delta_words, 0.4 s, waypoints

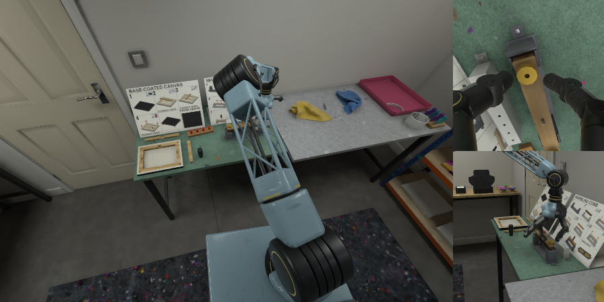R 211 827 879, 0 100 -7, -11 -7 -99, 36, tips 0 -30 176, 30 122 159, 0 28 178, -30 122 159. Camera 954, 0 80 60, 100 0 0

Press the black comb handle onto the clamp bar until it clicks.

R left 79 up 15 near 48 tipaway 4 ccw 25 tipright 8 open 8t500496500i500502498m500504500r500502498
